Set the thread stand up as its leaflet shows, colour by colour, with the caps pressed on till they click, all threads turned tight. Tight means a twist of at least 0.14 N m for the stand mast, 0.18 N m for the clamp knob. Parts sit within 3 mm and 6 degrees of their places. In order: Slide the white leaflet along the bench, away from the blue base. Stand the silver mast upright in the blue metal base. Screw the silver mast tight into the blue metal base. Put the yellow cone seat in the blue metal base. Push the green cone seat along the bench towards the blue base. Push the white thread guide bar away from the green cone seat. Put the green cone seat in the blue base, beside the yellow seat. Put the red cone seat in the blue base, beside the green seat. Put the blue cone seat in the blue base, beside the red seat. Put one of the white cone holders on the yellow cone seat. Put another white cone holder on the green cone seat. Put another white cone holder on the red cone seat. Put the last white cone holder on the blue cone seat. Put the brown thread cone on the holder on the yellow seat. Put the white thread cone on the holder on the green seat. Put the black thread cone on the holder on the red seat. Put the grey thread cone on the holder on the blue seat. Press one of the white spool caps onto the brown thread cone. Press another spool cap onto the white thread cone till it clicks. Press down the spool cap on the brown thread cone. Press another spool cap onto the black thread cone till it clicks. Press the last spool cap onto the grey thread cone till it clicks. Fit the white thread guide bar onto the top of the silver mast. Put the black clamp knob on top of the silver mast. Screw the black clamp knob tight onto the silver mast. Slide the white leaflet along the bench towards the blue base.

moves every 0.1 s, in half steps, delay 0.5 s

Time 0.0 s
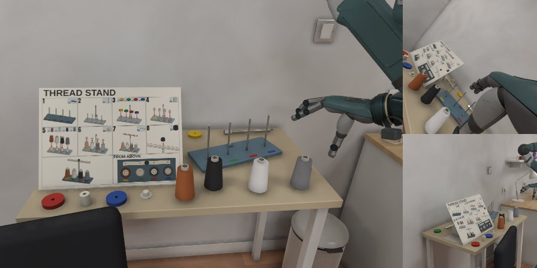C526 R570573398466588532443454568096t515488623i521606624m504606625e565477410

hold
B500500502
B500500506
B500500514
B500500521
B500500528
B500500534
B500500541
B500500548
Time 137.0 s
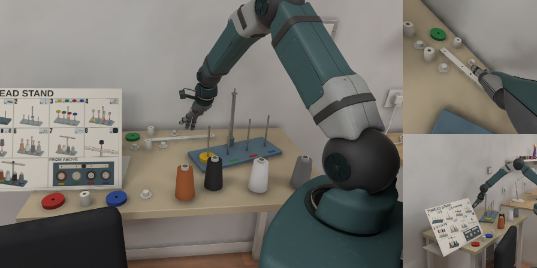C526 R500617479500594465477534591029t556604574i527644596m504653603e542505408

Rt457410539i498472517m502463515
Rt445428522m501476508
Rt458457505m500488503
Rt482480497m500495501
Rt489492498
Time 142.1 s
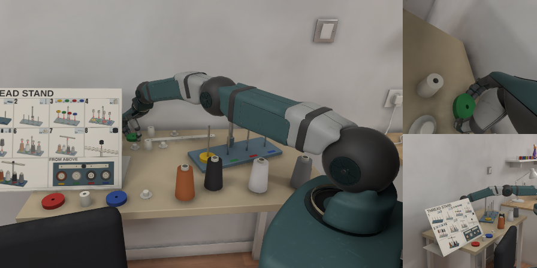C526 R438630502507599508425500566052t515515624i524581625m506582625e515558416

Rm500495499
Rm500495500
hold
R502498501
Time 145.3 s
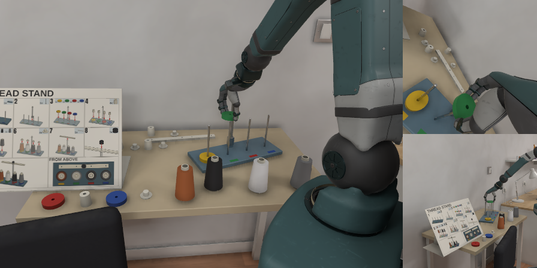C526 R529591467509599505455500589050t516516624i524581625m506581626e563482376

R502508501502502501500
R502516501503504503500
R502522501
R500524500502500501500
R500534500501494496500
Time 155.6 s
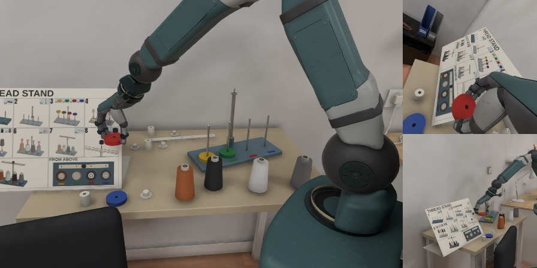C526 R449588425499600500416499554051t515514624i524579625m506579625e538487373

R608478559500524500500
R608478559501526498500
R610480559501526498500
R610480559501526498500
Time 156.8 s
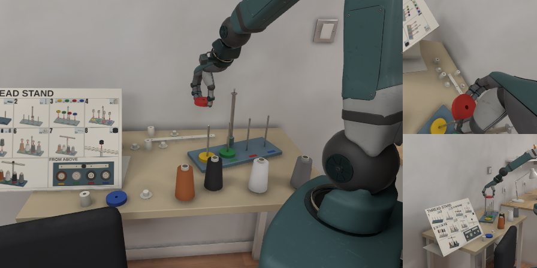C526 R511572457500600500454500589051t515514625i524579625m506579625e565479364

R588542547501522498500
R570572537501516498500t501508499i500497500
R547588524501510498500
R529584515
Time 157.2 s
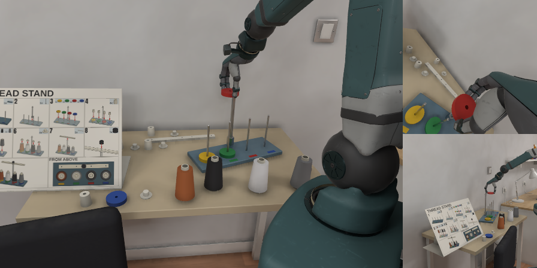C526 R532568468500600500471500596051t515514625i524579625m506579625e567479365

R515566506
R510544503502502501500
R504524501
hold
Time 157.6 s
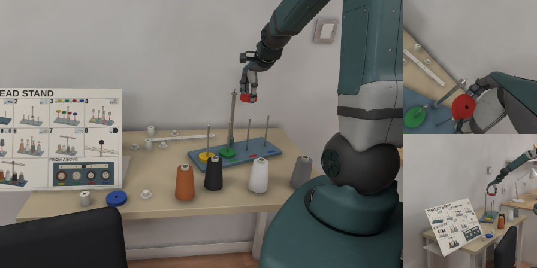C526 R546581475500600499483501599051t515514624i524580625m506580625e567481375

hold
hold
hold
R500508500499502502500
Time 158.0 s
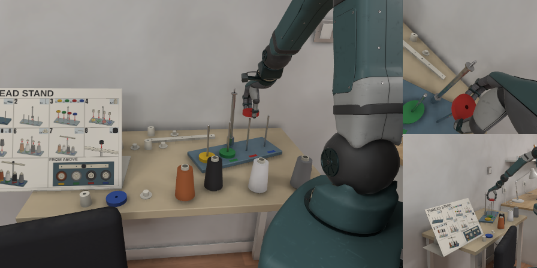C526 R548591476500600500484500599051t515514624i524580625m506580625e567483381

R499516498
R499522498499502502500
R500526500499502502500
R502536501500510506500
R502548499499518512500
R504552499500528521500
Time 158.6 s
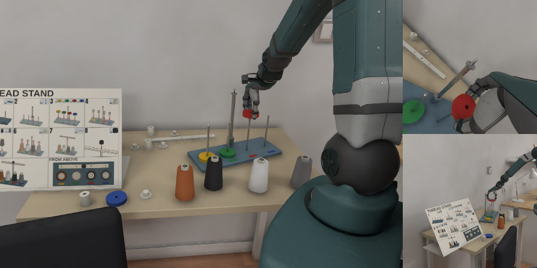C526 R548592476499600500485500599051t515514624i524580625m506580625e566483382

R504550499500536527500
R505548497502540530500
R505548497502536528500
R505556497502528521500
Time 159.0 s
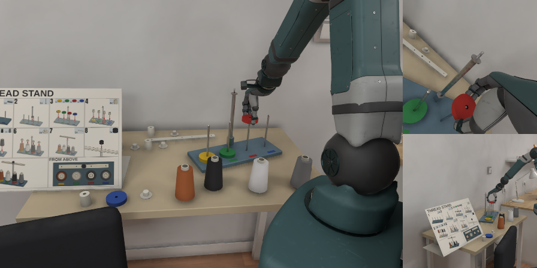C526 R547598476496600500490500599051t515514624i524580625m506580625e566485386

R502564499502518513500
R502562499502508507500
R501554498
R501540498
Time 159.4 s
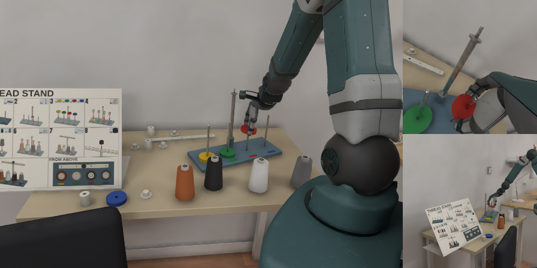C526 R548608476478597504515500599051t515514624i524580625m506580625e566488393

R500528500
R500514500
hold
hold
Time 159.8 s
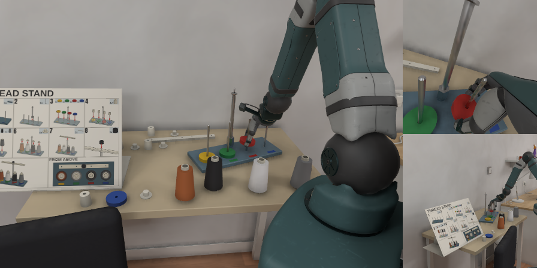C526 R548620476470595508526500597051t515514624i524580625m506580625e565494402

Rt500504500i500498500m500498500
Rt499500500i499500500m500499500
Rt500498500i500502500m500502500
Rt500496500i500504500m500505500
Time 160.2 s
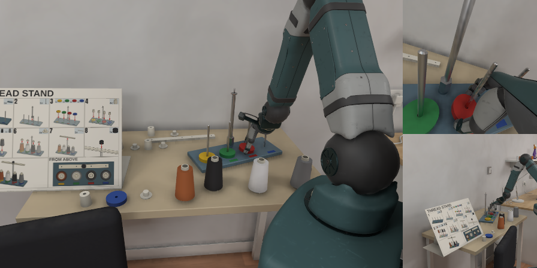C526 R548625476470595508526500597051t516514624i524580625m507579625e564497405

Rt500495500i500506500m500507500
Ri500504500m500507501
Rm499506501
Rm499505501
hold
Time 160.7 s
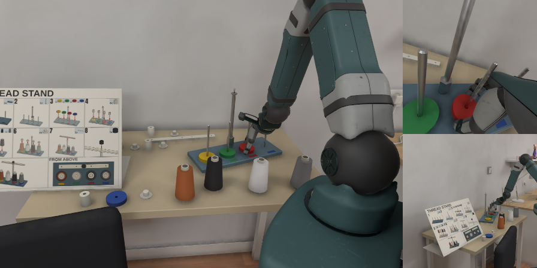C526 R548625476470595508526500597054t516512624i524581626m507580624e564497405

hold
hold
R498480499m500502501
R497456497
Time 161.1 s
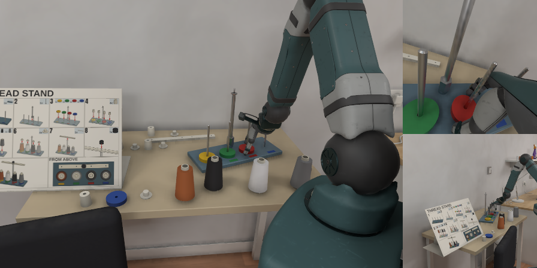C526 R548625476470595508526500597064t516508624i524586626m506587625e564497405

R495424494500498500500m500498500
R493402489m500497500
R491388489500496500500
R489386488499496498500t500497500i500503500m500501500
R484400477499492498500
R474420461499488498500
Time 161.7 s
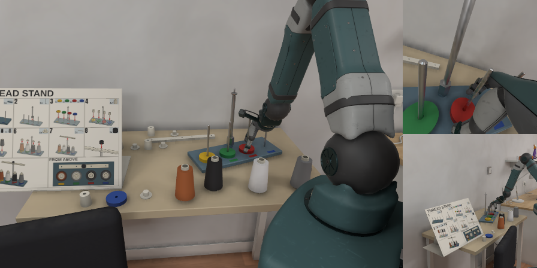C526 R548619476470595508526500597065t516508624i524586626m506589626e565492399

R456456437499482496500
R443488418500474494500
R432508411501466490500
R428514412501462490500
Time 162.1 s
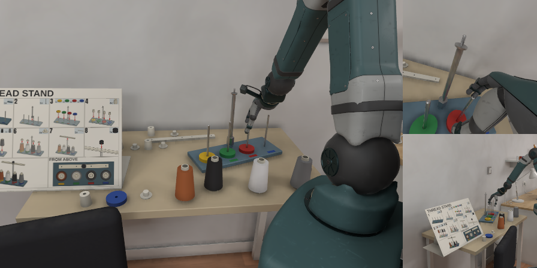C526 R546597473471595507523500597066t516506624i524587626m506587626e567482379

R424516419501462490500
R424516425503462490500
R424514432503462490500
R425514436503462490500
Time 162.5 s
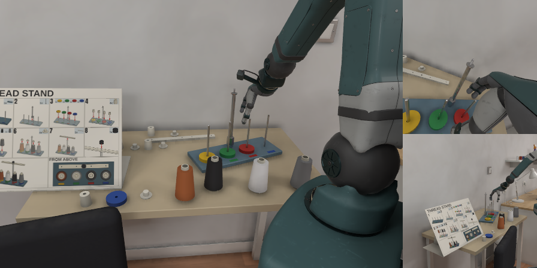C526 R537589459474597503509499600069t515505624i524588626m506588626e567479366

R424514440503460490500
R423512444503460490500
R420512447505460491500
R419512449504462493500
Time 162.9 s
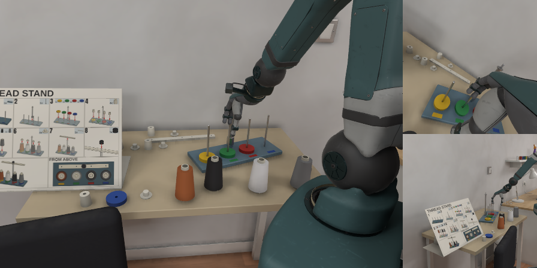C526 R524592444481598499482497598069t515505624i524588626m506588626e567478360

R417514450504462493500
R417514450506462493500
R412514451506460493500
R407516454506460493500
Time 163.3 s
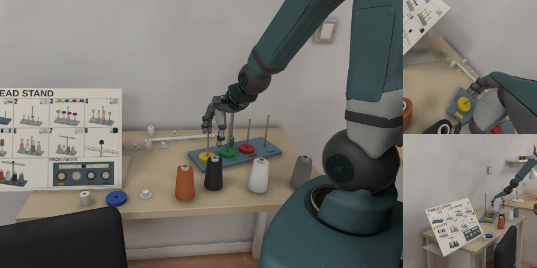C526 R510595432489599497455497589069t515505624i524588626m506588626e565478361

R401524454507460492500
R397530455506462493500
R392536458506464493500
R387542460507466496500
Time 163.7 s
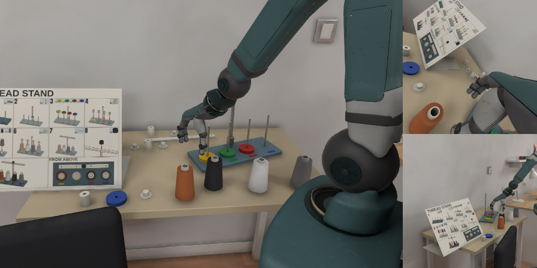C526 R495597423495600500433497574069t515505624i524588626m506588626e559479364

R385544464507468496500
R391546468505472497500
R408552473504478499500
R428556481504486501500
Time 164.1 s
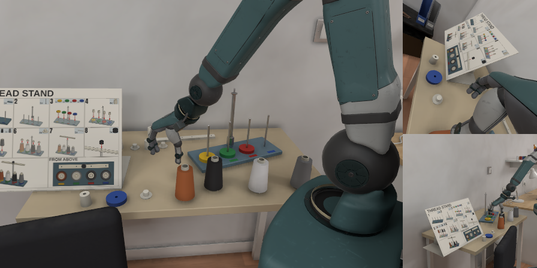C526 R476602415501600504415499553069t515505624i524588626m506588626e546483369

R455552489502492501500
R477542493
R493524496
hold
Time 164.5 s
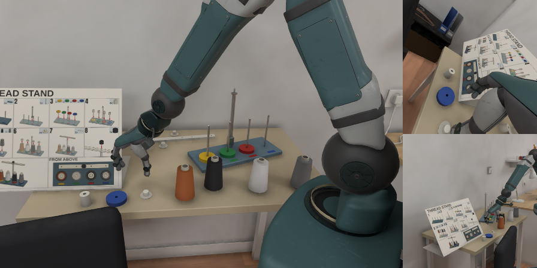C526 R455610409504600508406501534069t515505624i524588626m506588626e530491373

hold
hold
hold
R499516502
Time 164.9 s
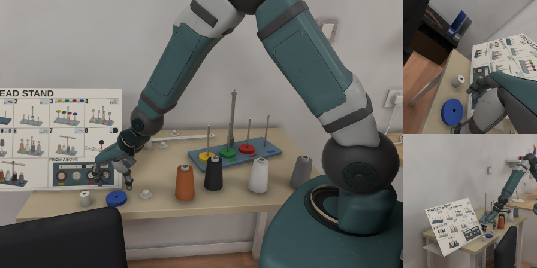C526 R447620407503599510404500529069t515505624i524588626m506588626e522497375

R499530502
R499538502
R499536502t500505500i500496500m500495500
R500530500
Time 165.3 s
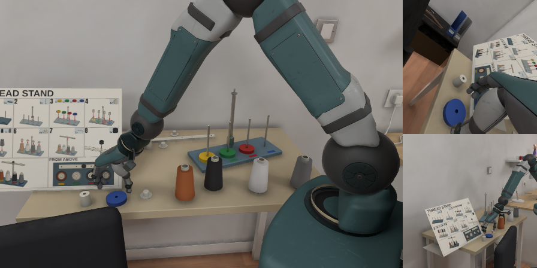C526 R447620407503599510404500529069t515505624i524588626m506588626e522497375

R500522500t500505500i500496500m500495500
R500510500t500505500i500495500m500495500
R502504501m500495500
Rt499504500i500495500m500495500
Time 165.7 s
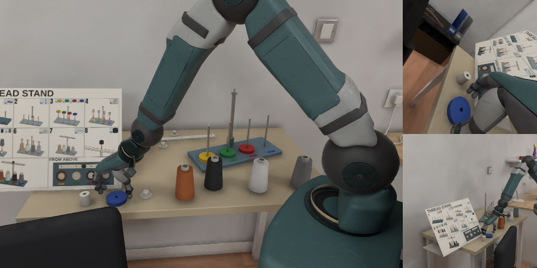C526 R447627407503599510404500529067t516506624i524588626m506587626e518501377

Rt499504500i500495500m500494500
Rt500499500m500500499
Rt500499500i500495500
Ri500495500
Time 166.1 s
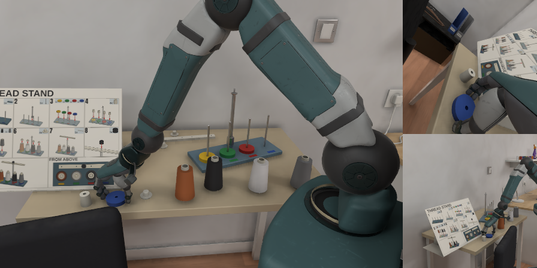C526 R446630407503599510404500529055t516512624i524583626m506581626e516503377

Ri500495500
R502500501t500502500i500499500
R504482501t500507500i500498500m500498500
R509458505t501510499i499497499m500496499
R527432516500506500500m500497500
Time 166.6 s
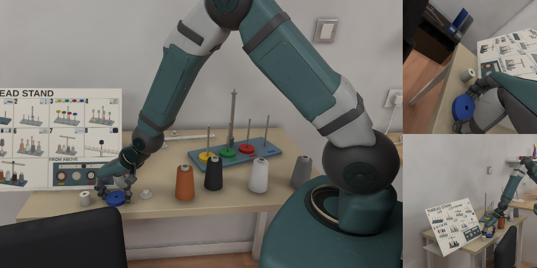C526 R446630407503599510404499529054t515511625i524579626m506580625e516503377

R547420531500510500500i499495499m500496499
R569424543500514500500m500496500
R583436552500518500500t500507500i500494500
R591446558500522500500
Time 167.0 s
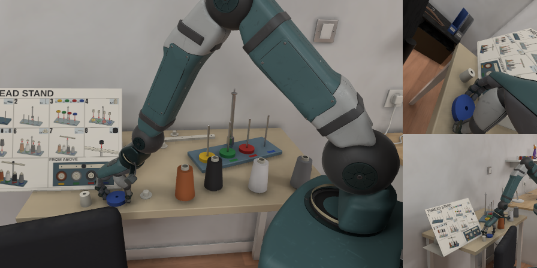C526 R447628407503599510404500529052t515512625i524578626m506579625e519500376

R594452563499524498500
R598456564499524498500
R598458564501526498500
R599456567500526500500
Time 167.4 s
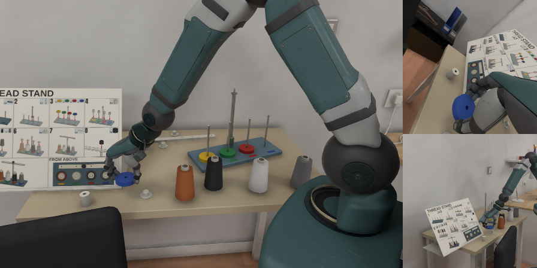C526 R457613414503599510407499537051t515513624i524578625m506579625e533490374

R599456567501528498500
R599456567501528498500
R599456569501528498500
R601458569501528498500
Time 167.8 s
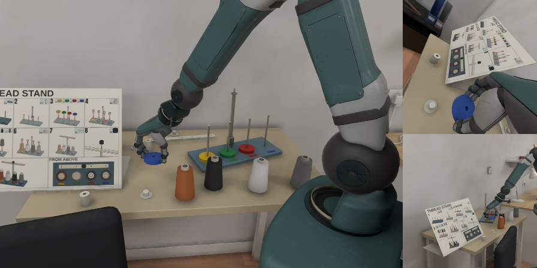C526 R476603425505599509414500552051t515512625i524577626m506578625e547483372

R601458567501528498500
R601456567501530498500
R601456569501530498500
R601456569501528498500
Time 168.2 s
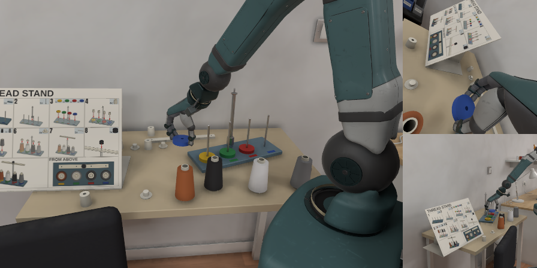C526 R495594437506600507426500567051t515512625i524577626m506578625e558480368

R601456569501528498500
R601460569502528499500
R604468570502528499500
R604488570501528498500
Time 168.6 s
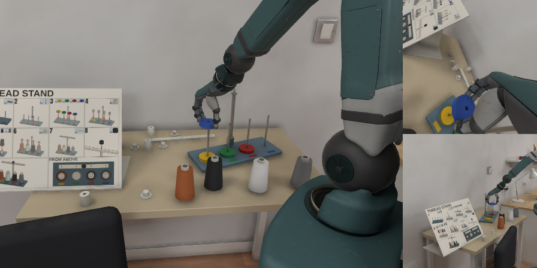C526 R514585450508600506441500581051t515512625i524577626m506578625e565479365

R604510570501526498500
R604528572501526498500
R601538569501524498500
R585546558501520498500
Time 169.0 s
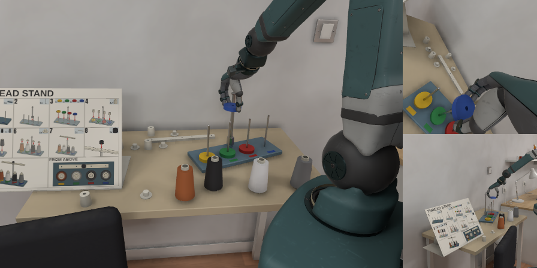C526 R533577463509599504457500591051t515512625i524577626m506578625e567479365

R568550545502514499500t501509499i499496499
R544548528502508499500
R523540513
R509524505500502500500
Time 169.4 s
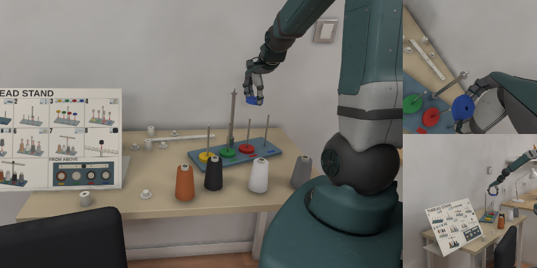C526 R553579477510600502475501597051t515512625i524577626m506578625e569481376

hold
hold
hold
hold
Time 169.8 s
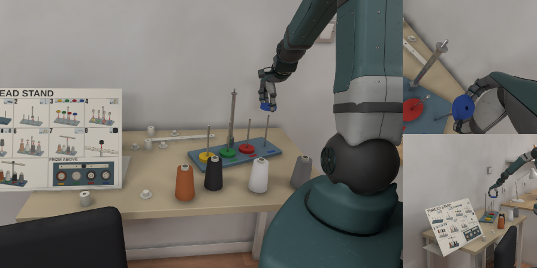C526 R564589484510599502483500599051t515513624i524578625m506579625e570484385

R498504499504494495500
R498508499505488491500
R497510497505488491500
R498512499504492495500
R498518499
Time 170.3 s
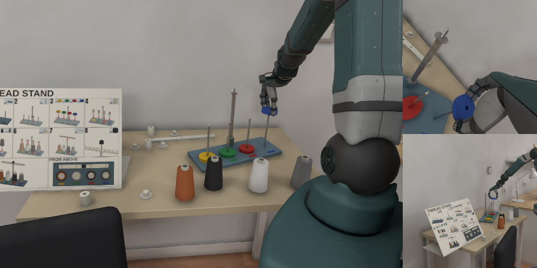C526 R565591485510599501484500599051t515513624i524578625m506579625e570485386

R500524500500500500500
R500532500498508506500
R502538501497516512500
R504538501496528520500
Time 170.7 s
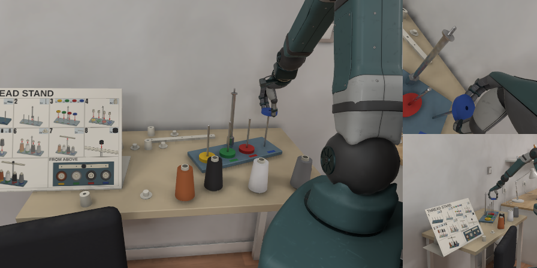C526 R565592485515599505477498597051t515513624i524578625m506579625e570485386

R506534502496536526500
R506530500498540529500
R506528500500540529500
R504528499502540528500
